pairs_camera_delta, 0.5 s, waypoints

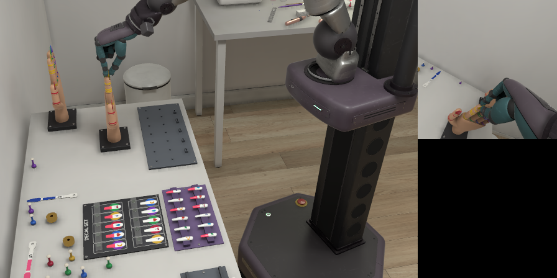R -262 -181 1301, -19 79 58, -98 -12 -15, 0, tips 17 39 124, 23 52 126, 6 45 62, -11 43 56, -22 42 51. Base. Camera 1629, 1 -81 -58

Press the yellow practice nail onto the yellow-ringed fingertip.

position x=+0 y=+1 z=+0 grip=+5 thumb thumb_x=-2 thumb_y=-7 thumb_z=+0 index index_x=-5 index_y=+10 index_z=-1 middle middle_x=+0 middle_y=-2 middle_z=+11 ring ring_x=+1 ring_y=-4 ring_z=+7 little little_x=+1 little_y=-3 little_z=+7
